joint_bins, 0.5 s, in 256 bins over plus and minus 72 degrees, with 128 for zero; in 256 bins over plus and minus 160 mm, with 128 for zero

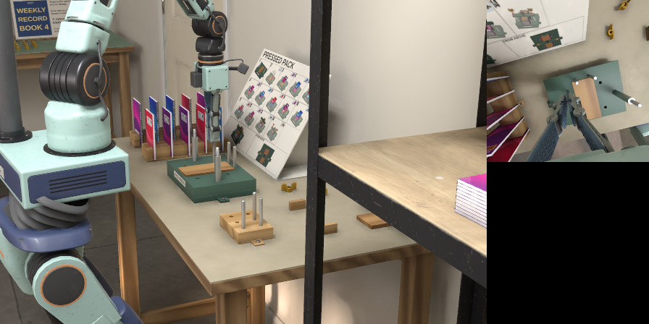R joints -32 25 -12 116 7 38 24, 429 161 118, 2 -1 -100, -13 -99 1, 6. Torso joints 361. Camera -421 -1491 662, 47 82 -32, 87 -49 0

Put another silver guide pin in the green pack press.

129 132 129 129 129 123 127 0 128
